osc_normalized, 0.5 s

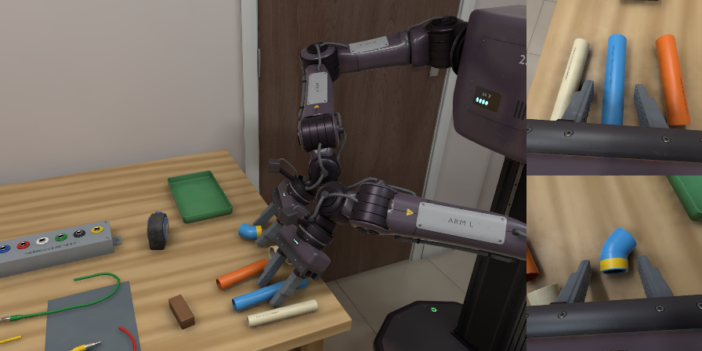R 594 -189 818, 62 -24 -75, -36 -93 0, 56. L 662 -15 818, 66 -2 -75, -3 -100 0, 48. Camera 957 535 1407, -40 -78 -48, -89 46 0

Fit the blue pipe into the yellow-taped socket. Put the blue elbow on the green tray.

[-0.001, 0.000, 0.005, 0.000, 0.004, 0.000, 0.99, 0.000, 0.000, 0.000, 0.004, 0.003, 0.000, 1.00]
